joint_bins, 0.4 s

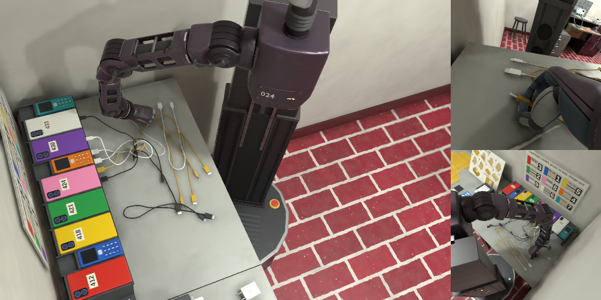R joints -7 69 -89 64 154 -45 -152, -64 -400 -2, -42 -3 -91, -7 100 0, 1, tips 15 28 90, 15 47 92, 6 37 62, -8 34 56, -18 33 50. Torso joints 839. Base. Camera 948 -175 1450, -53 4 -84, -11 99 12

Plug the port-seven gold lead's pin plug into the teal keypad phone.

116 133 144 136 118 129 134 0 128 134 125 129 124 125 128 128 125 128 128 126 129 128 126 128 128 128 128
